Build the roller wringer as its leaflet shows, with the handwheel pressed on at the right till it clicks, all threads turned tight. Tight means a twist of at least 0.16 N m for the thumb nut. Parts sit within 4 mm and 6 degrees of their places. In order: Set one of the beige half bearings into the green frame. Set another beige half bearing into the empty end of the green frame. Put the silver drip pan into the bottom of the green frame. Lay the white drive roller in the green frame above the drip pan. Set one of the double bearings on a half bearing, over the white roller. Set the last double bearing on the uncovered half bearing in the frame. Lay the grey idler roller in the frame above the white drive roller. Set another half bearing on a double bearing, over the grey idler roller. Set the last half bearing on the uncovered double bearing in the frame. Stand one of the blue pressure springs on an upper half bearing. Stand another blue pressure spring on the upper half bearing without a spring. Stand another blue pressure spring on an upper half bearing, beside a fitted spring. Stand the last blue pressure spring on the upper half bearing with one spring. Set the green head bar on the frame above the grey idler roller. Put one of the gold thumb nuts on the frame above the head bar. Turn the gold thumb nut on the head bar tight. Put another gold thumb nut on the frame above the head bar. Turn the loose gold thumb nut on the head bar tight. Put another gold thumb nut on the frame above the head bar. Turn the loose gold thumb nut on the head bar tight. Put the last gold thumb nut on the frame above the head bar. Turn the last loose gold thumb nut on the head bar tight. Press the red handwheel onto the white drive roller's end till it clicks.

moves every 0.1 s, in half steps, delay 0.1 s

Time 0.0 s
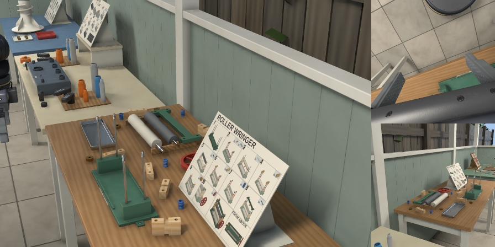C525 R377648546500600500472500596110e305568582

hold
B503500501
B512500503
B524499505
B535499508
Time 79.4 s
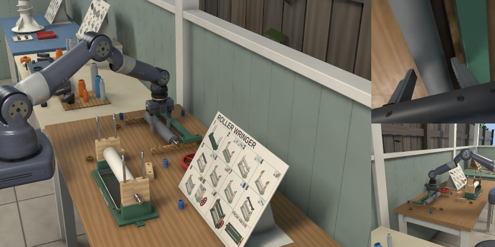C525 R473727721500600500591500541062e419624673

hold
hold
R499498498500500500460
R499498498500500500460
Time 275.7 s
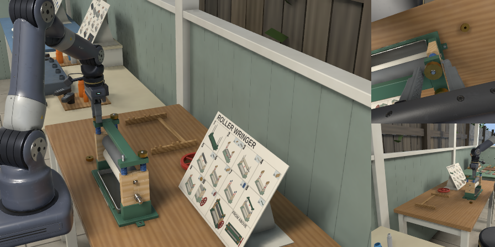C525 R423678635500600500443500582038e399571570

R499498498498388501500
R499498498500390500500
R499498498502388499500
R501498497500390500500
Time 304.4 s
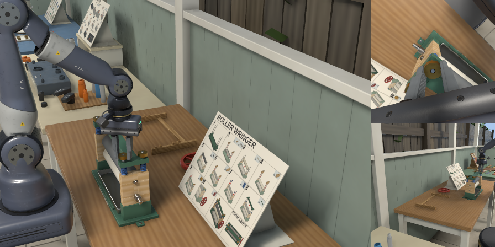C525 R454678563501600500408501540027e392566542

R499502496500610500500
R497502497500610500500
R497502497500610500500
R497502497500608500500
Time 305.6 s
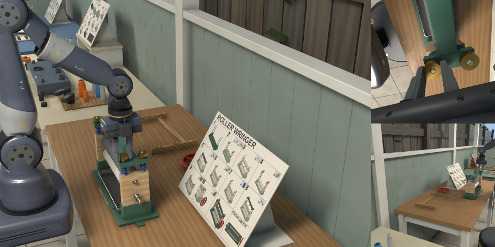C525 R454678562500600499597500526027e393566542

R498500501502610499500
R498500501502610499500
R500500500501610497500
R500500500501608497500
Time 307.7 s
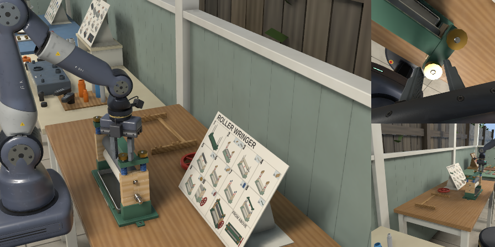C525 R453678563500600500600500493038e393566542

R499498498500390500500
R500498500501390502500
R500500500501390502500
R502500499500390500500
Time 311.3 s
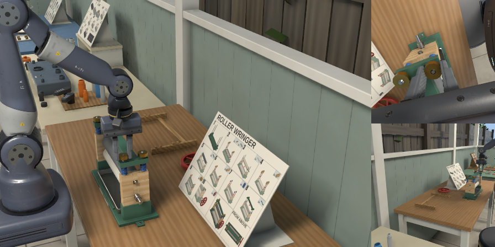C525 R453678563500600500401500490027e393566542

R499502498502610499500
R499502498500610500500
R500502500500610500500
R499502498500612500500
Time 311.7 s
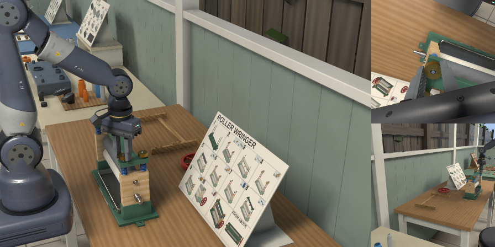C525 R453678563500600500426500567027e393566542

R499502498500612500500
R499502498500610500500
R499502498500610500500
R499502498500614500500
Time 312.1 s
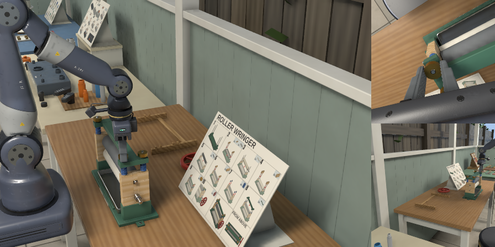C525 R453678563500600500502500600027e393566542

R501502497500612500500
R501502497500612500500
R501502497500610500500
R501502497500610500500
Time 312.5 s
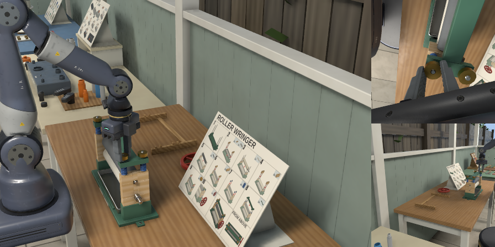C525 R453678563500600500576500565027e393566542

R499502498500612500500
R499502498500614500500
R499502498500612500500
R499502498500610500500
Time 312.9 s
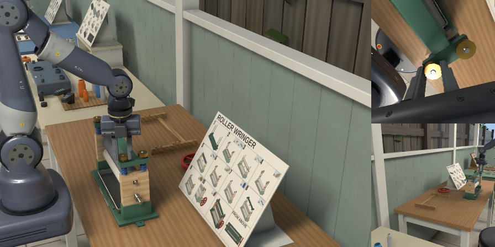C525 R453678563500600500599500485027e393566542

R499502498500610500500
R499502498500612500500
R499502498500604500500
R499502498500564500500
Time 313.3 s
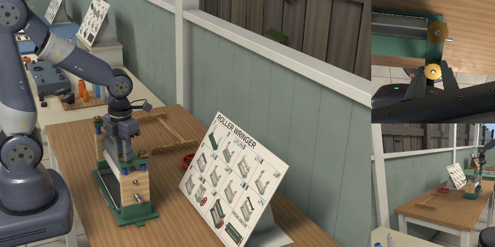C525 R454678563500600500556500417027e393566542

R499502498500520500500
R499502498500504500500
hold
hold
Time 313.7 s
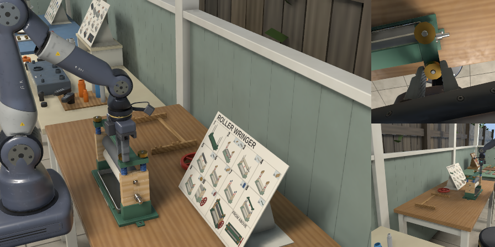C525 R454678563500600500548500412027e393566542

R499502498500498500511
hold
hold
hold
R500500500500492500500
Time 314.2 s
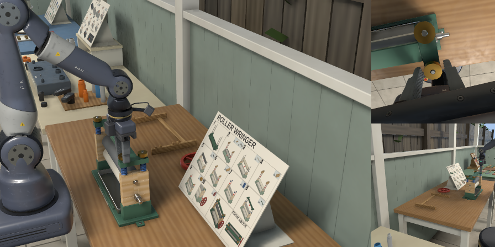C525 R453678563500600500548500412038e393566542

R500500500500454500500
R499500498500412500500
R499500498500392500500
R502498499500388500500
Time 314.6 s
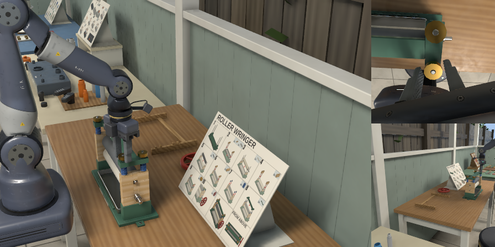C525 R453678563500600500582500443038e393566542

R502498499500390500500
R499500498500390500500
R499500498500390500500
R500500500500390500500
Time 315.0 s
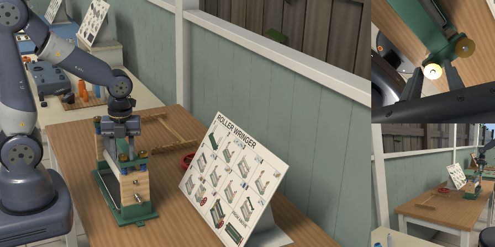C525 R453678562500600500597500523038e393566542

R500500500500390500500
R500500500500388500500
R499498498500388500500
R499498498500390500500
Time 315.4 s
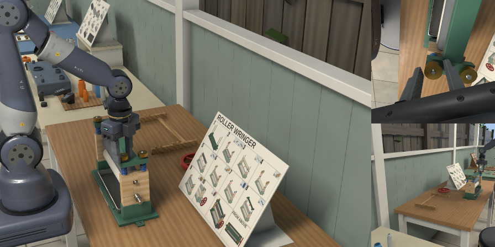C525 R453678563500600500547500588038e392566542

R500500500500388500500
R500500500498390501500
R500500500498390501500
R499500498500390500500
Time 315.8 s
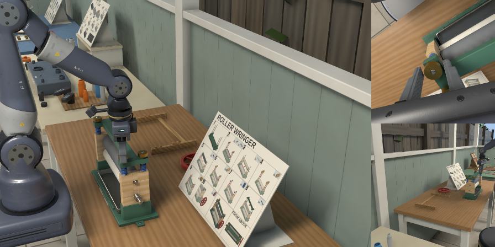C525 R453678563500600500466500594038e393566542

R501500497500388500500
R502500499500390500500
R500500500500388500500
R499498498500388500500
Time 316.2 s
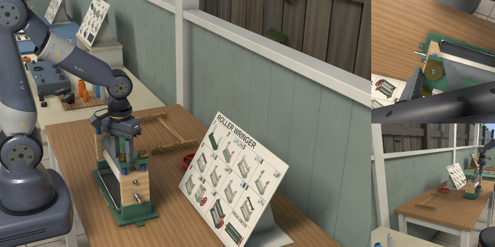C525 R453678563500600500407500536038e393566542

R499498498500390500500
R500500500500390500500
R500500500498390501500
R499500498500390500500
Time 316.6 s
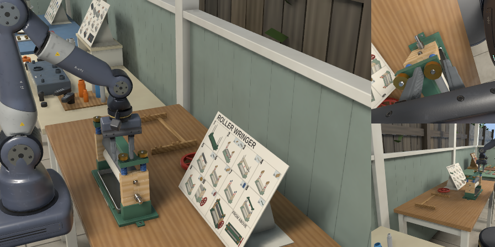C525 R453678563500600500411500454038e393566542

R499500498500390500500
R500500500500396500500
R500498500500436500500
R501498497500478500500
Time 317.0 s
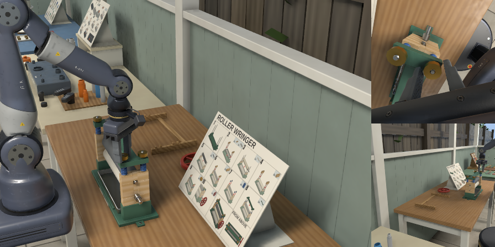C525 R453678563500600500469500405038e393566542

R501500497
hold
hold
hold
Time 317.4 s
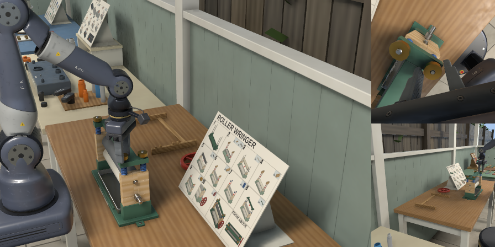C525 R453678562500600500472500404038e393566542

R498500501
hold
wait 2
R500500500500500500462
hold
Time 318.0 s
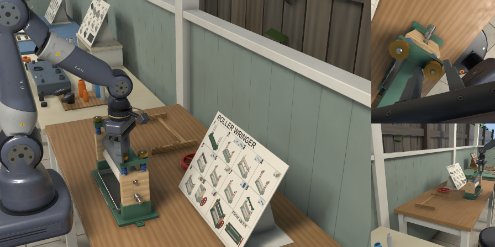C525 R453678563500600500472500404034e393566542

hold
hold
R500500500500524500500
R500500500500570500500
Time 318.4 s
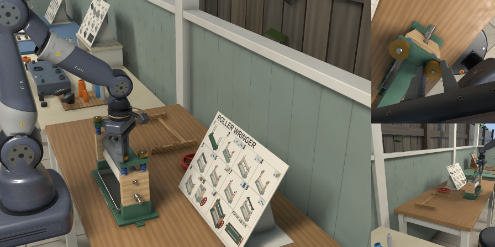C525 R453678563500600500465500406027e393566542

R499500498500602500500
R499500498500610500500
R499500498500610500500
R499500498500610500500
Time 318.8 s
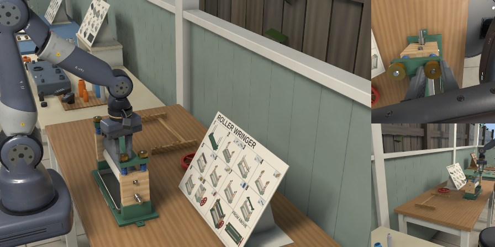C525 R453678563500600500408500460027e393566542

R499500498500610500500
R499500498500612500500
R499500498500612500500
R499500498500612500500
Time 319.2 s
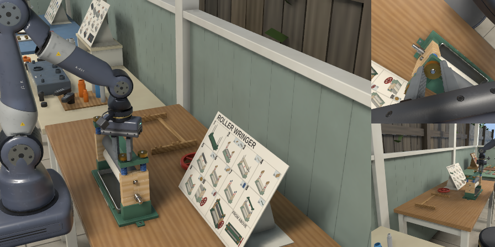C525 R454678563500600500409500542027e393566542

R497500499500610500500
R497500499500610500500
R497500499500612500500
R497500499500610500500
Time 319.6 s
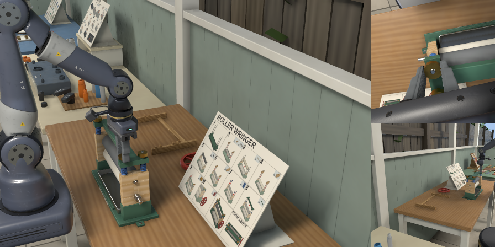C525 R454678563500600500471500596027e393566542

R497500499500610500500
R497500499500612500500
R497500499500610500500
R497500499500612500500
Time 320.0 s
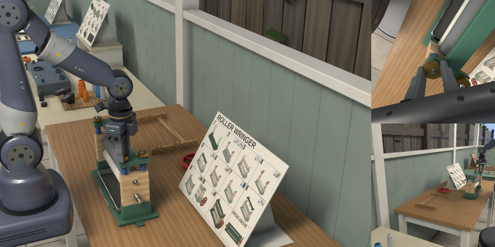C525 R454678563500600500553500585027e393566542

R498500501500610500500
R498500501500610500500
R498500501500612500500
R498500501500608500500
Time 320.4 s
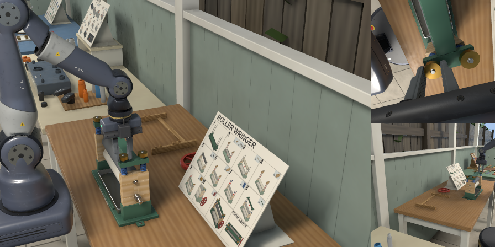C525 R453678562500600500598500517027e393566542

R498500501500610500500
R498500501500610500500
R498500501500612500500
R500502500500610500500
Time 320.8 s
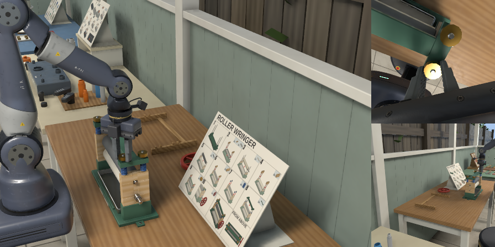C525 R453679563500600500579500439027e393566542

R500502500500588500500
R500502500500542500500
hold
hold
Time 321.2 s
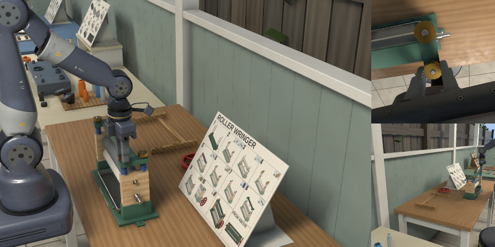C525 R453679563500600500549500413027e393566542

R500500500500500500511
hold
hold
hold
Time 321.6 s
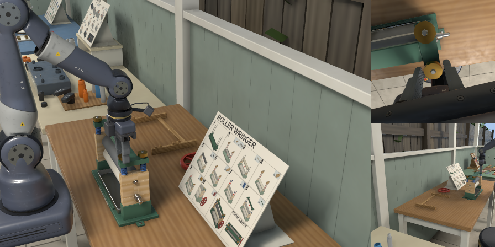C525 R453679563500600500548500413038e393566542

R500500500500492500500
R500500500500452500500
R500500500500410500500
R499500498500392500500
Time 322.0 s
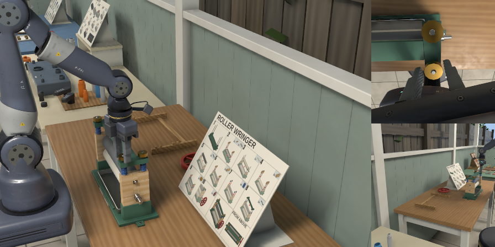C525 R453679563500600500576500435038e393566542

R499500498500390500500
R502500499500390500500
R502498499500390500500
R500498500501388502500
